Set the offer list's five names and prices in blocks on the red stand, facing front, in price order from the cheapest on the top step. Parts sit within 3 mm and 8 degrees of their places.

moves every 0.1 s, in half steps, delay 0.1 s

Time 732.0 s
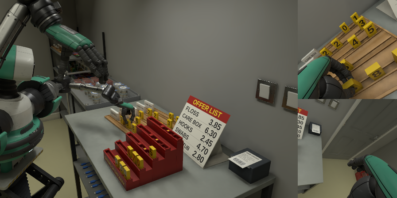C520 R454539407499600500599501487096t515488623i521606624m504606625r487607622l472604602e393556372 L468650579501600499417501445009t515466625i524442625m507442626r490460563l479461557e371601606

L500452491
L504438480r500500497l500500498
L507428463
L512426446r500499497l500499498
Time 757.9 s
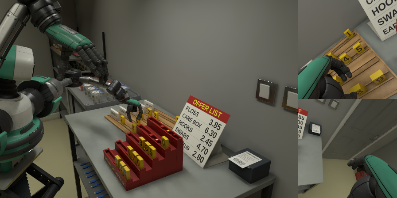C520 R454539407500600500599500487096t515488623i521606624m504606625r487607622l472604602e392556372 L477641564501600499417500445032t515477625i524430625m506430625r490460566l479461560e388592604

hold
hold
hold
L500512500t500494500i500504500m500505500
L500528500
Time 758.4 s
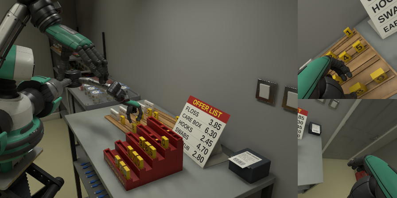C520 R454539407500600500599500487096t515488623i521606624m504606625r487607622l472604602e393556372 L477642565501600499417500445030t515476625i524431625m506431625r490460566l479461560e388592604

L498536501t500494500i500504500m500505500
L498534501t500495500i500504500m500505500
L500526500t500495500i500504500m500505500
L500514500t499495500i500504500m500505500
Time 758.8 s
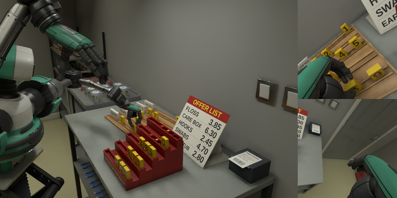C520 R454539407499600500599501487096t515488623i521606624m504606625r487607622l472604602e393556372 L477649565501600499417500445017t516469625i524437625m506438625r490460566l479461560e389593604

Lt499495500i500504500m500505500
Lt500495500i500504500m500505500
L500500500t500500499i500504500m500500499
Lt500496499i499500500m500502499
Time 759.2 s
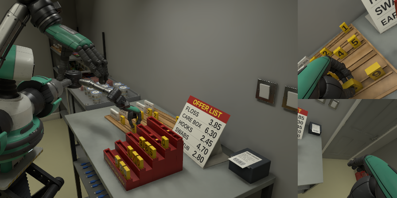C520 R454539407499600500599500487096t515488623i521606624m504606625r487607622l472604602e393556372 L477650565501600499417500445012t515467625i524440626m506441626r490460566l479461560e389593604

Lt501490497i499502499m500504498r500500499l500500499
Lt501485496i499504498m500507498r500500497l501500497
L500498500t501483495i499507498m500508497
L500488500i499507498r500500497l501499497
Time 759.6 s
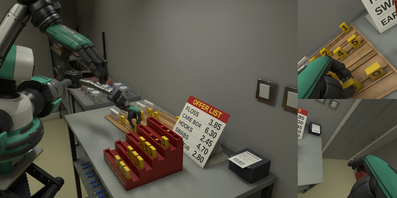C520 R454539407499600500599500487096t515488623i521606624m504606625r487607622l472604602e393556372 L477650565501600499417500445010t515465625i524440625m506441626r490460563l479461558e389593604

L500472500t501485495m499509496r500500497l501500497
L501454493l500500498
L503440483r500500497l500500498
L507428463
